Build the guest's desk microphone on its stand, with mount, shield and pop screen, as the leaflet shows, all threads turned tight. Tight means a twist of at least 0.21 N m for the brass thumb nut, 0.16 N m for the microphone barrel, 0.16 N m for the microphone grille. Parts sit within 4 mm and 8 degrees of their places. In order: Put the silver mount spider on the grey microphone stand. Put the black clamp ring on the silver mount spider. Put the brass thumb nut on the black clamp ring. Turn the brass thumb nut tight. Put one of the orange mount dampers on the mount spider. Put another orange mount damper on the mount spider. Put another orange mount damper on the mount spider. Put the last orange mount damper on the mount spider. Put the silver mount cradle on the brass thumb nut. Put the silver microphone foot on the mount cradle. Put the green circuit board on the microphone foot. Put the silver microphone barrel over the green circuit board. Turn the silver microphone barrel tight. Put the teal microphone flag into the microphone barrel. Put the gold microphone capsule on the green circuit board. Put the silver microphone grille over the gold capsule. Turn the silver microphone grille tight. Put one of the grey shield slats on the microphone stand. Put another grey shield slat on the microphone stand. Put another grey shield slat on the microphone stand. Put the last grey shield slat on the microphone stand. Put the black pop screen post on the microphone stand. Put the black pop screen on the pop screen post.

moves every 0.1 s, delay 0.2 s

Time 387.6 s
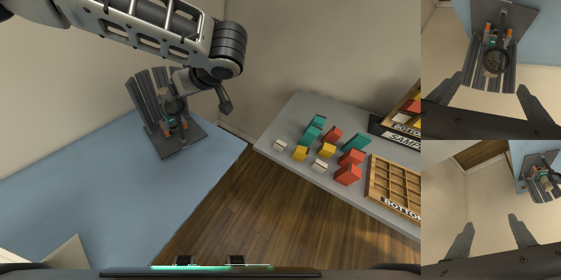C550 R599504355454571553424499435059e615500264 L480558342455567560419498441094e437497299 E500550

done
